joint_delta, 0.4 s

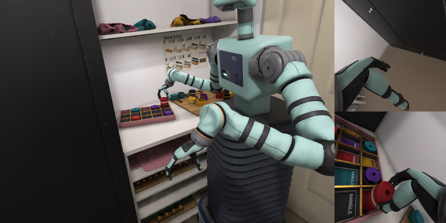R joints -13 28 34 120 49 -100 60, 295 -550 99, 0 0 -100, 66 -75 0, 51, tips 12 7 105, 18 71 105, 3 70 105. L joints 10 55 -7 130 67 -98 68, 417 310 162, 0 0 -100, -100 0 0, 81, tips 13 10 103, 18 -89 104, 3 -90 105. Torso joints 270. Base. Camera 554 799 590, -18 -90 -40, -97 24 -9

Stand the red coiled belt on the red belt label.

R495492491485480532486486t502525496i499483498m500491498 B500500500
